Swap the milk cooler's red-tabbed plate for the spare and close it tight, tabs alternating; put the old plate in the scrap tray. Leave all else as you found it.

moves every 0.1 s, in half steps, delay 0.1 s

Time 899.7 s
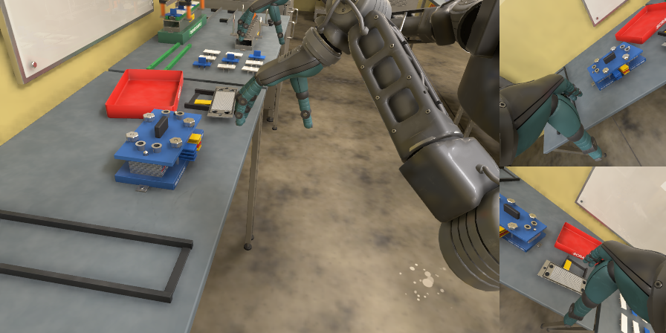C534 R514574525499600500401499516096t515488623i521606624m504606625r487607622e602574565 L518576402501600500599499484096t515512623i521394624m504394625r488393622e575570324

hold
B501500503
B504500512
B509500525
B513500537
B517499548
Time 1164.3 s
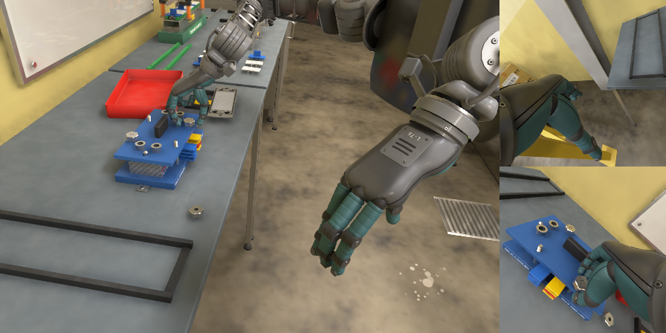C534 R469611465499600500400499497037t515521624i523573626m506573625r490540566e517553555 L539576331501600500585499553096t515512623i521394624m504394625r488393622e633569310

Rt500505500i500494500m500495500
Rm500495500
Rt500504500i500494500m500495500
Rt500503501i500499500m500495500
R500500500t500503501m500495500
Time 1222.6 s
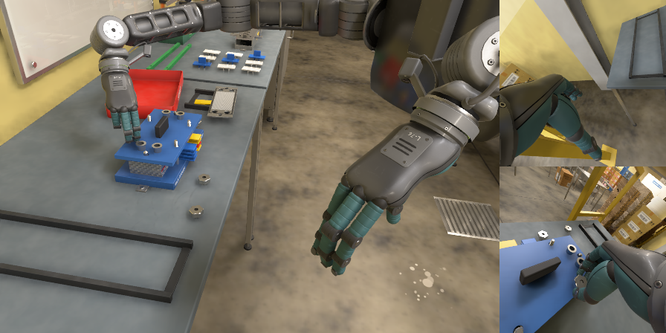C534 R439610443500600500543500410022t517528624i524565625m506565625r489543555e494557519 L539576331501600500585499553096t515512623i521394624m504394625r488393622e633570310

R500498498502530500500t500497500i500503500m499503500
R500500498502576500500t499496500i499505500m499505500
R502500500502594498500m500504500
R504502502500594498500t500499500i500502500e533478577
R504502500500588500500t500499500r500500501
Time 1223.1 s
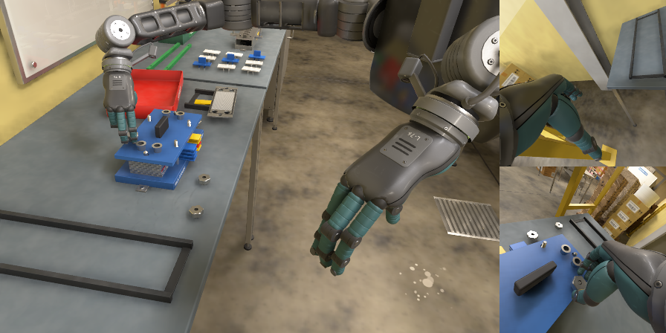C534 R438610443500600500512500401031t516523624i523570625m505569625r489543555e497556527 L539576331501600500585499552096t515512623i521394624m504394625r488393622e633570310

R502500500500580500500m501501500r500498505
R500500500500576500500t499499500r501497506
R500500500500574500500i500501500m501501500r501497507
R502500500500574500500t499500500r500499505
R500500500500576500500r500500504
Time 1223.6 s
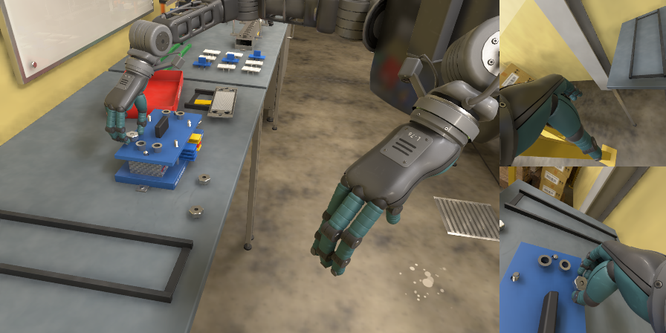C534 R439610443500600500442500419033t516522624i524571625m506571625r490540561e502552537 L539576331501600500585499553096t515512623i521394624m504394625r488393622e633570310

R500502498500582500500r500500503
R500502498502588500500
R498500500502596500500
R498500500502602500500
R498500500502604500500
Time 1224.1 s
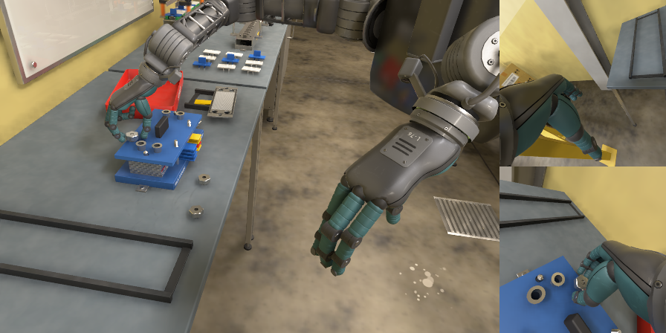C534 R439610443500600500402500482034t515522624i524571625m506571625r490540566e499552532 L539576331501600500585499553096t515512623i521394624m504394625r488393622e633570310

R498500498502604500500e467506413
R500500500502606500500
R500498500502606500500t500502500i500498500m500498500e477506406
R500502500502606500500t500505500i500496500m500496500
R500500498502604500500m500496500e487488405
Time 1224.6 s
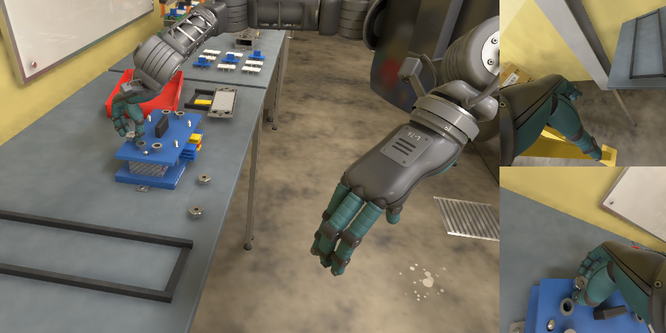C534 R439610443499600499429500570033t515523624i524571625m506571625r490540566e492554510 L539576331501600500585499553096t515512623i521394624m504394625r488393622e633570310

R502500498502574500500t500504500i500496500m500496500e492472430
R498496500502534500500t500504500i500496500m500496500 Le504492498
R500500502t500504500i500501500m500499500
Rt500506499i500499500m500498499
Rt501514496i499496499m500495498r500500497
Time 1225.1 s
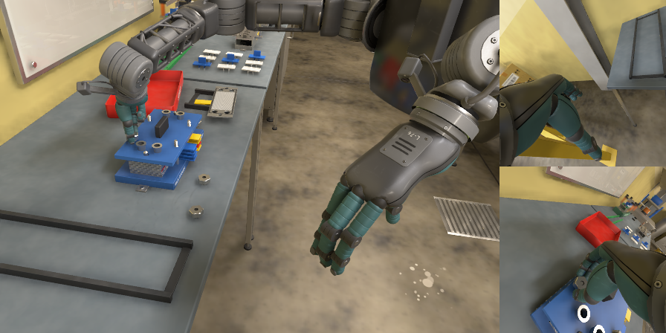C534 R439610443500600500474500597025t515526625i524566625m506567626r490540566e490551496 L539576331500600500585500553096t515512623i521394624m504394625r488393622e633569310

Rt502519493i499490497m499490496
R500500502r500500497
R500500504t501517495i499491498r500500497
R500500504t501519495m500490497r500500497
Rt500519494i498491498
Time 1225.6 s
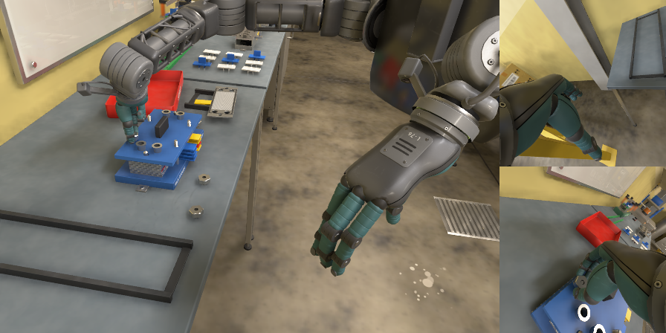C534 R439610443500600500474500597022t516529624i524565625m506566625r490540562e490551496 L539576331501600500585499553096t515512623i521394624m504394625r488393622e634569310

Rr500501497
Rt500520494
R502500502500488500500
R500500502500450500500i499492498r500501498
R500500504500414500500
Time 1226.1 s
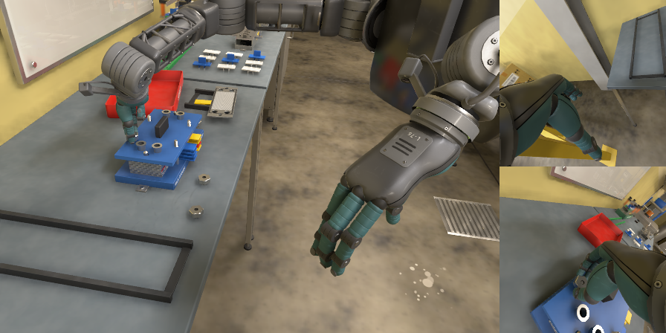C534 R439610443500600500467500594022t516529624i523565625m506566625r490541558e490551497 L539576331501600500585499553096t515512623i521394624m504394625r488393622e634569310

R502500504500398500500
R502502504498394498500r500501499e519486592
R500502504498394498500
R500502504498394500500
R500502504498394500500
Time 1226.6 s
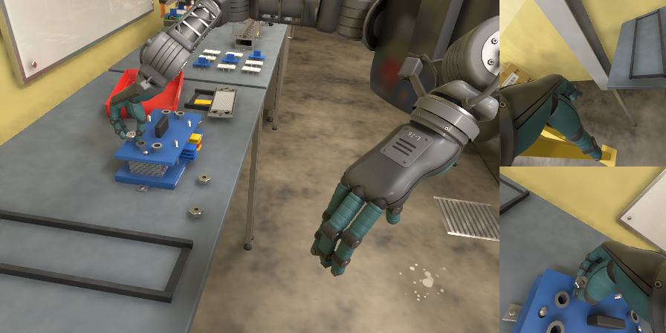C534 R439610443500600500405500530022t516528624i524565625m506566625r490543556e494548518 L539576331501600500585499552096t515512623i521394624m504394625r488393622e634569310

R500502504498396500500e535500574 Le500502500
R500502502498402500500
R500500502498408500500e523494544 Le498500500
R498500502498416500500
R498500502498422500500
